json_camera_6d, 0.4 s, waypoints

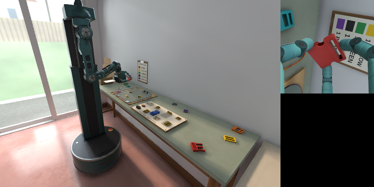R -126 -173 1403, 63 19 75, 59 -75 -30, 50, tips 0 -34 152, 27 16 152, -30 17 152. Base. Camera 463, 0 -93 -36
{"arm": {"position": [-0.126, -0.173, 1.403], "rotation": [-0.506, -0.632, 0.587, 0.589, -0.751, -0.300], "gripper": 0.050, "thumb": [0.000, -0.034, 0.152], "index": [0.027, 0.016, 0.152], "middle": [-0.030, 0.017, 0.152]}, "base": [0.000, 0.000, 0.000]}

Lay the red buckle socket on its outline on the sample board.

{"arm": {"position": [-0.129, -0.261, 1.369], "rotation": [-0.478, -0.676, 0.561, 0.620, -0.712, -0.329], "gripper": 0.036, "thumb": [0.000, -0.026, 0.150], "index": [0.019, 0.012, 0.149], "middle": [-0.021, 0.008, 0.148]}, "base": [0.000, 0.000, 0.000]}
